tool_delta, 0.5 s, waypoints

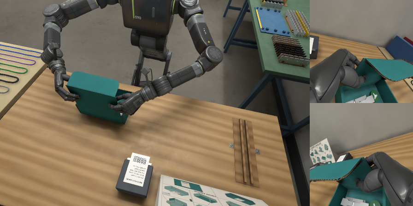R -302 588 455, 86 42 -28, -31 0 -95, 23, tips 15 30 123, 21 67 125, 4 68 125, -12 67 122, -27 68 110. L -151 588 407, -86 42 28, 31 0 95, 5, tips 15 -32 124, 16 -60 124, 7 -44 66, -10 -42 59, -22 -41 53. Base. Camera 762, 4 82 57, 100 -5 0

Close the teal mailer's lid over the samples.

R500504499500500500481t501512497i500491499m500495499r500498499l500498499 L500494500500500500495t501488497i501510497m500499500r500499498l500500500 B500500500
